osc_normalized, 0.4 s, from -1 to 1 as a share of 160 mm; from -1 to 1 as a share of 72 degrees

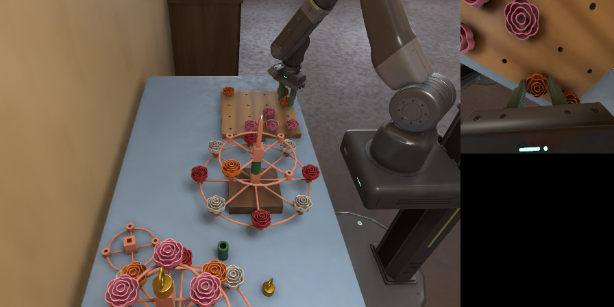R 308 -364 42, 0 1 -100, 62 -78 -1, 39. Base. Camera 571 662 727, -4 -73 -68, -100 4 2

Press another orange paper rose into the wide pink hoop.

[0.011, 0.070, 0.281, 0.000, 0.000, 0.000, 0.30, 0.000, 0.000, 0.000]
